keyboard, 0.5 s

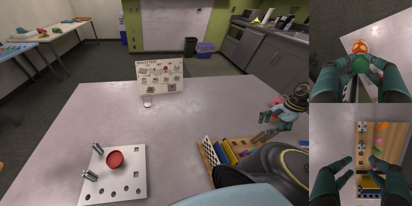R 579 476 317, -1 100 0, 12 0 -99, 36, tips 19 -26 131, 19 26 131, -19 26 131, -19 -26 131. L -613 274 110, 0 100 0, 28 0 96, 16, tips 19 16 130, 19 -16 130, -19 -13 130, -19 12 130. Base. Camera 1421, 0 70 71, 100 0 0

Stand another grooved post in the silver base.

R> d1 f13 s1 L> x15 ring 0 0 -1
